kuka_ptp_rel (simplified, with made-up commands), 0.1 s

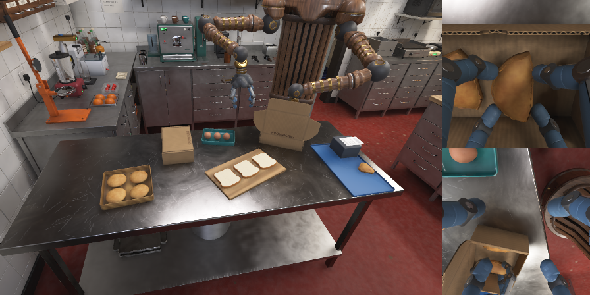R joints 62 91 -102 117 89 -73 -96, 594 -272 1085, 0 14 -99, -87 49 7, 109, tips 0 -64 179, 65 0 179, 0 64 179, -64 0 179. L joints 26 78 -110 101 74 -73 34, 603 23 930, -1 1 -100, -71 71 1, 64, tips 0 41 178, 44 0 178, 1 -43 178, -42 0 178. Torso joints 476. Base. Camera 1923 11 1723, -77 -24 -59, -32 95 4

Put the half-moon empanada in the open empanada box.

R: GRIP(109.8)
L: PTP_REL {A1 -0.82, A2 -0.48, A3 0.05, A4 -0.85, A5 -0.21, A6 0.07, A7 0.10}
L: GRIP(49.1)
